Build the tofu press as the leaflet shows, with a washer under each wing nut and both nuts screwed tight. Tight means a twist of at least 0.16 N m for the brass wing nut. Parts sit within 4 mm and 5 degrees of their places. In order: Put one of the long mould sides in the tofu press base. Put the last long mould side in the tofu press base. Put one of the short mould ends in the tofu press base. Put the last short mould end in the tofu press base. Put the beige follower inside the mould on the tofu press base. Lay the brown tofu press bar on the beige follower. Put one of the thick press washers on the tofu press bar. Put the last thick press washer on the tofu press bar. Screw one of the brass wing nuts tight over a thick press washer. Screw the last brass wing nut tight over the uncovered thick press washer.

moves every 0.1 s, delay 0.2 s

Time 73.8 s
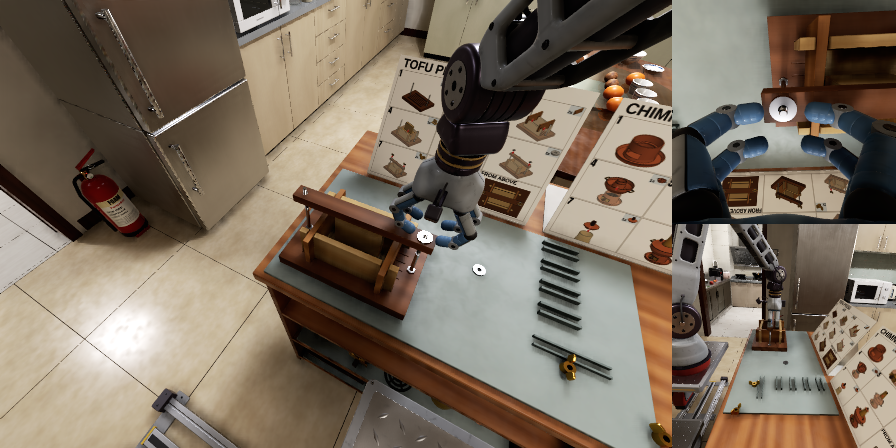C551 R542600326499600500412499547034t519475631i518526631m482524631r482476631e550473257

hold
R500496500
R500489500
R503482501t500499500
R509477502
R521486502
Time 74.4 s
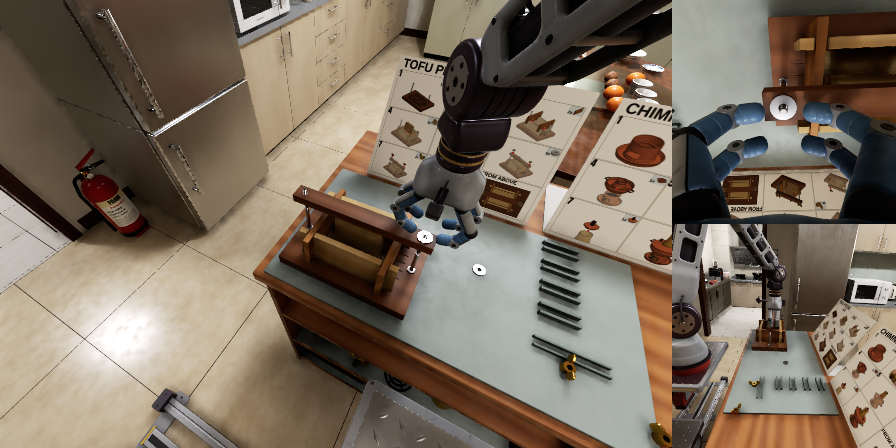C551 R542598326499600500412499547033t519476631i518525631m482525631r482476631e550473255

R535505503
R544522504
R547527504
R547527504
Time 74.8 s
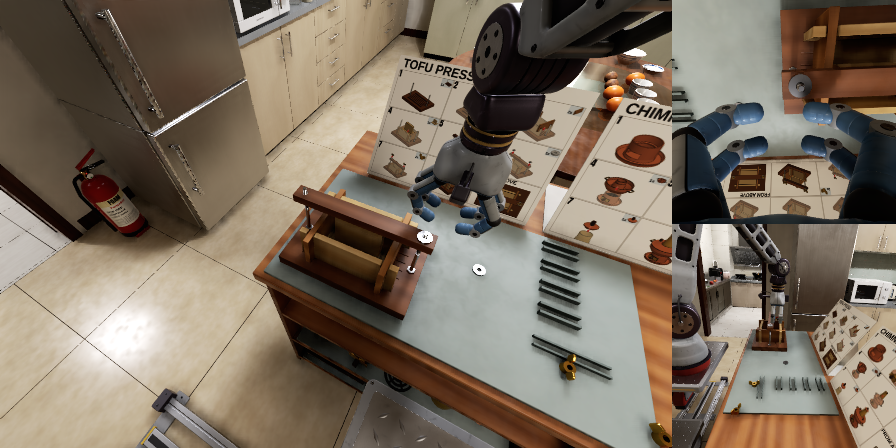C551 R550593327499600500412499547034t519475631i518525631m482525631r482476631e553472253

R547526504
R543530504
R535538503
R524545503
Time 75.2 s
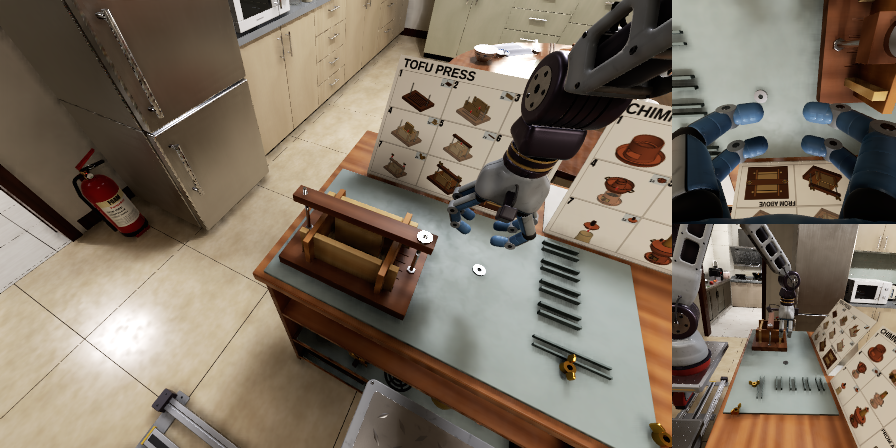C551 R569604329499600500412499547034t519475631i518525631m482525631r482476631e560475263

R512548501
R504542500
R500529499
R499516500
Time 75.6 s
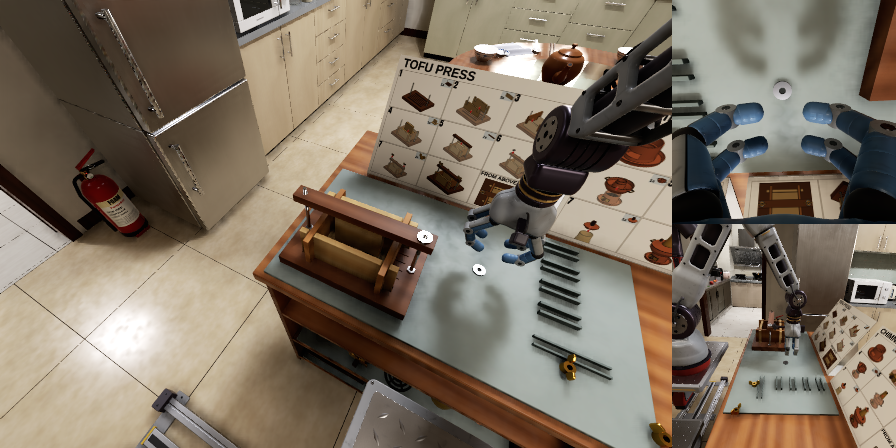C551 R580622331499600500412499547034t519475631i518525631m482525631r482476631e567483277

R499507500
R500503500
hold
hold
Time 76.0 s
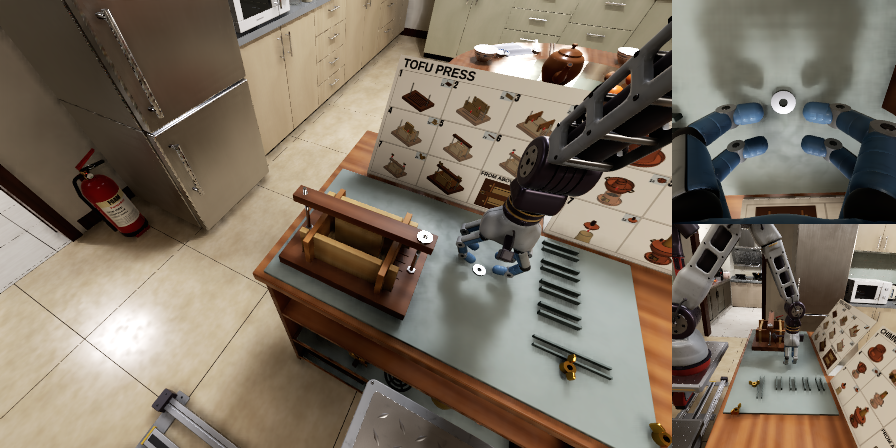C551 R580630331499600500412499547034t519475631i518525631m482525631r482476631e569487283

R500500500
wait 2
R500505500
R500510500
R500513500
R500511500
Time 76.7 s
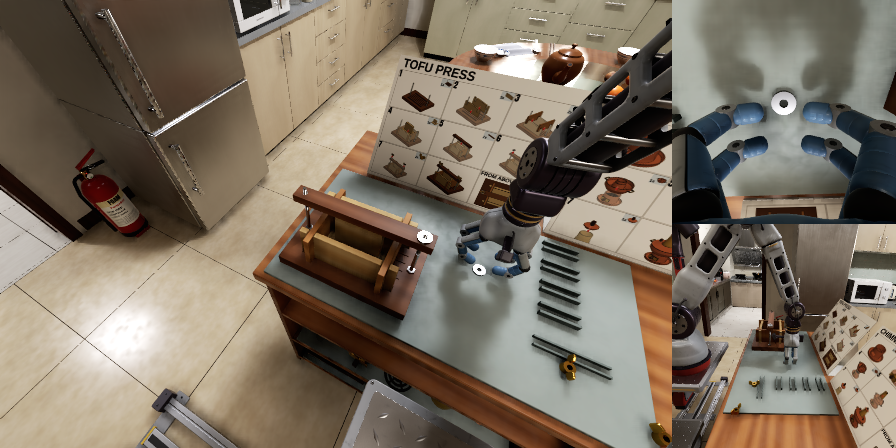C551 R580632330499600500412500547034t519475631i518525631m482525631r482476631e569488285

R500507500
R500503501
Rt500502500i500498500m500498500r500502500
Rt500505500i500495500m500495500r500505500
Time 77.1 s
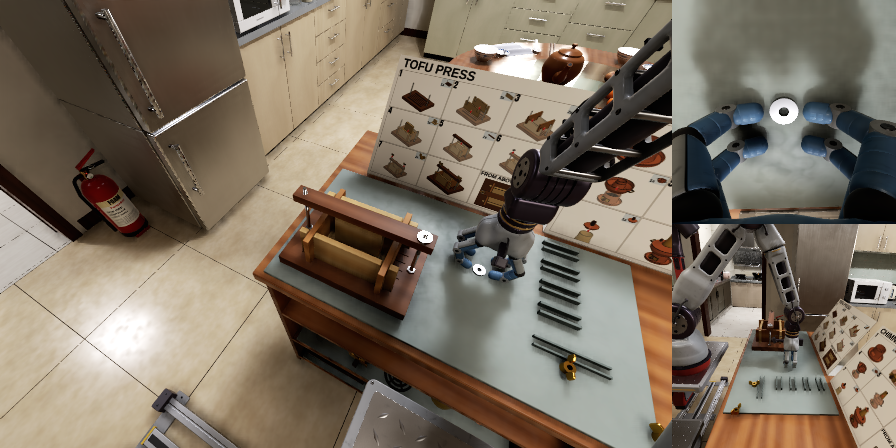C551 R580636331500600500412500547034t519475631i518525631m482524630r482476630e570489287

hold
Rt500504500i500495500m500495500r500505500
Ri500495500m500495500r500505500
Rt500502500i500495500m500495500r500505500
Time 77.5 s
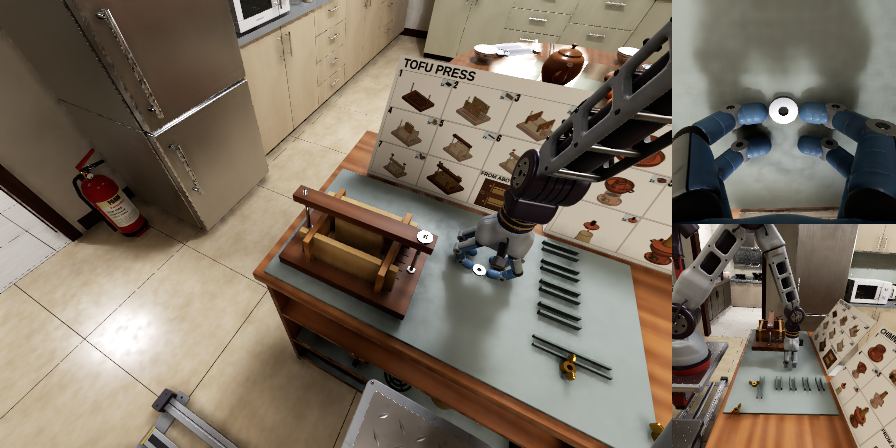C551 R580636331500600500412500547025t519479631i518521630m482520630r482480630e570490287

Rt500503500i500495500m500495500r500505500
Rt500498500i500501500m500495500r500505500
Ri500501500m500495500r500505500
Rm500495500r500505500
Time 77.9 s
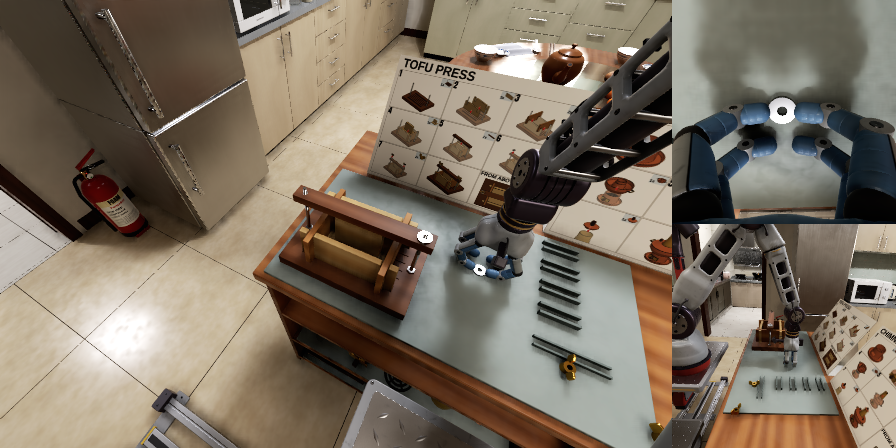C551 R580636331500600500412500547020t519481631i518517631m482515630r482486630e570490287

Rm500495500r500504500
Rm500495500r500504500
Rm500495500r500504500
Rr500504500
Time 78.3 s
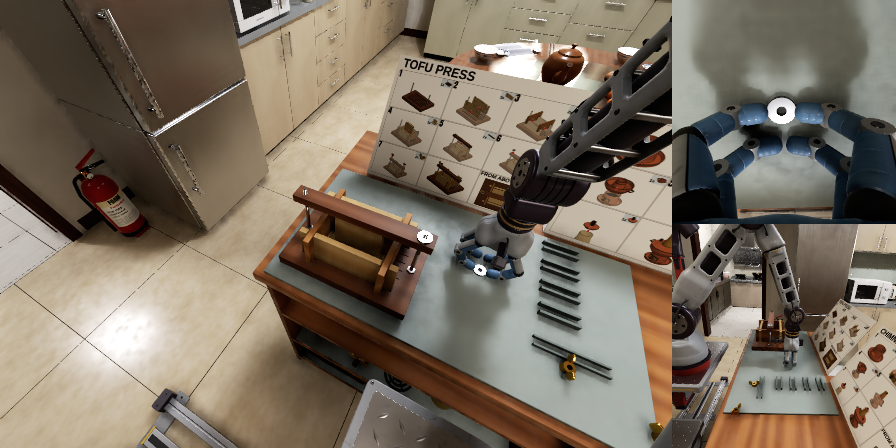C551 R580636331500600500412499547022t519479630i518517630m482508630r482491630e570490287

Rt500505500i500497499m500498499r500502499
Rt500508499i500493498m500495497r500505497
Rt500507498i500492497m500494496r500506496
Rt500504499i500494498m500496498r500504498
Rm500496498
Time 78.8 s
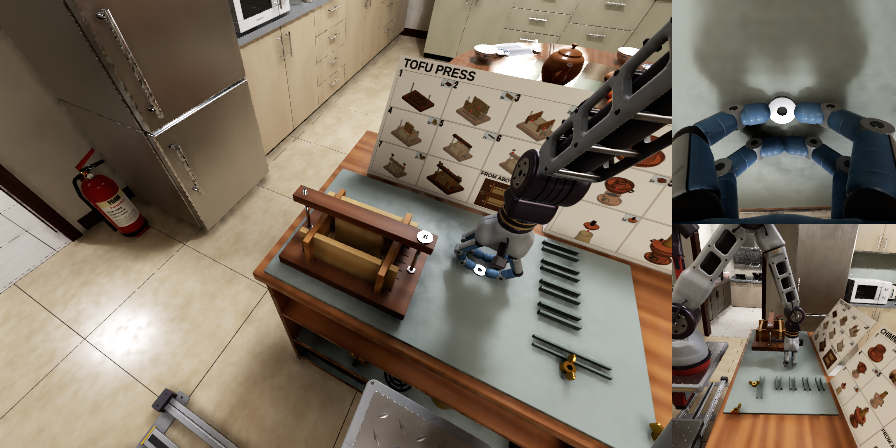C551 R580636331500600500412500547019t519482630i518517630m482506630r482493630e570490287

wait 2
R499499500
R499496500
R500493499
R500490500
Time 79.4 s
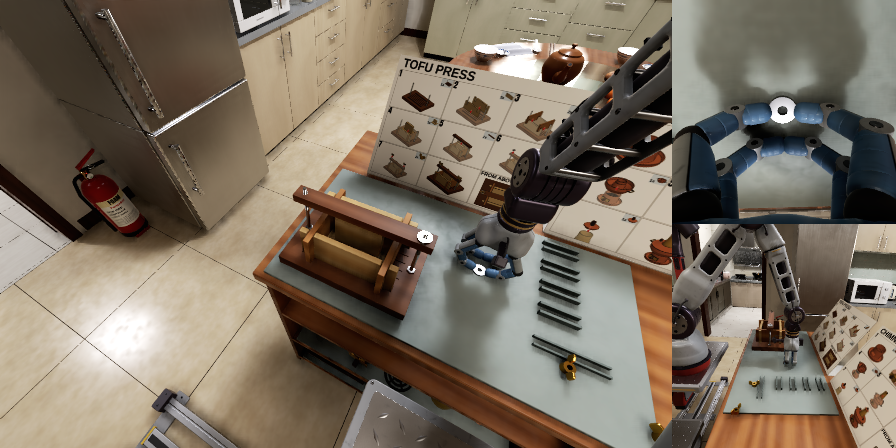C551 R580635331499600500412500547018t519482631i518516630m482506630r482494630e570489287

R500485500t500506497i500492497m500493497r500507497
R500479500t500507497i500491496
R500466500t500508497i500490496m500492496r500508496
R500455500
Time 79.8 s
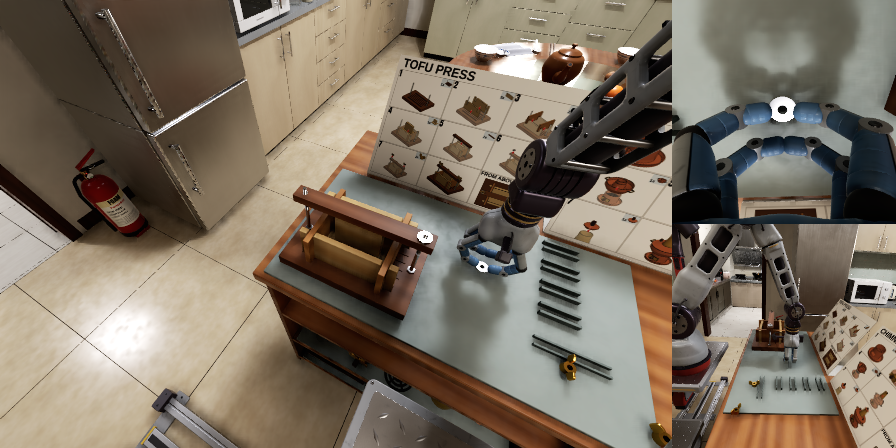C551 R580630331500600500412500547018t519483631i518516631m482505630r482494630e569487284

R500447500
R500446500
R497446500
R491449499
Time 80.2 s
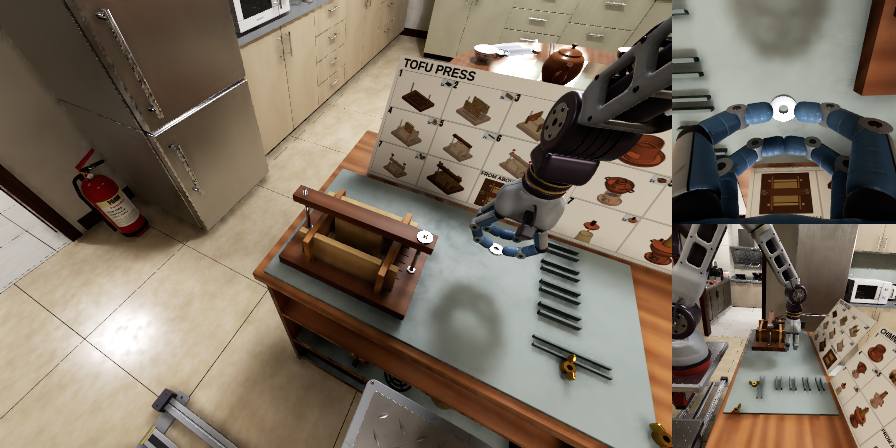C551 R580611330500600500412499547017t519483631i518517632m482505630r482494630e566479271

R478456497
R464467495
R453482493
R448493492
